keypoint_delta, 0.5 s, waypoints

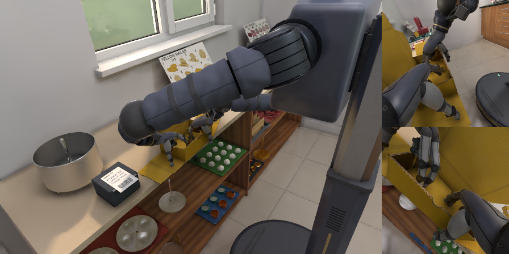R -3 637 928, 2 100 5, -91 -1 42, 77, tips 15 0 125, 24 97 125, 6 88 124, -10 41 65, -22 39 59. L -90 616 804, 42 90 -6, -56 21 -80, 96, tips 15 12 123, 24 -106 124, 6 -106 125, -10 -41 64, -21 -39 59. Base. Camera 1433, -4 52 85, 100 8 0

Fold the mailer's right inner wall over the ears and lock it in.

R498511503523496490495505505t500495500i500501501m500521500r500500502l500499501 L504511504504497495504499495t500500500i500500500m500500499r499500504l499500501
